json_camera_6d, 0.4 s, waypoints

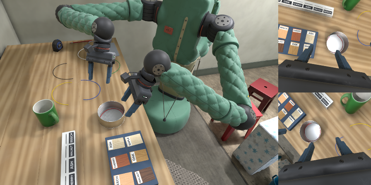R -174 -60 754, -15 93 32, -97 -20 14, 70. L -48 52 664, -51 70 50, -25 -68 69, 70. Camera 1445, 6 -72 -69
{"right": {"position": [-0.174, -0.060, 0.754], "rotation": [-0.193, 0.294, -0.936, -0.969, -0.205, 0.135], "gripper": 0.070}, "left": {"position": [-0.048, 0.052, 0.664], "rotation": [-0.826, -0.226, -0.517, -0.248, -0.678, 0.692], "gripper": 0.070}}

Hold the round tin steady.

{"done": true}
